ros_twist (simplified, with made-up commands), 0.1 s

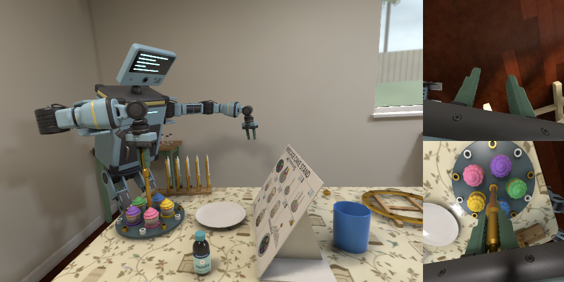R 520 -290 236, 0 0 -100, -97 -26 0, 16. L 448 708 153, 8 9 -99, 100 -1 8, 40. Base. Camera 1247 -778 470, -61 77 -19, 79 61 -6

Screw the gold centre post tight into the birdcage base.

right_twist: {linear: {x: 0.004, y: -0.005, z: 0.000}, angular: {x: 0.01, y: 0.00, z: -0.41}}
right_gripper: {position: 0.000}
left_twist: {linear: {x: 0.000, y: 0.000, z: 0.000}, angular: {x: 0.00, y: 0.00, z: 0.00}}
left_gripper: {position: 0.040}
cmd_vel: {linear: {x: 0.000, y: 0.000}, angular: {z: 0.00}}
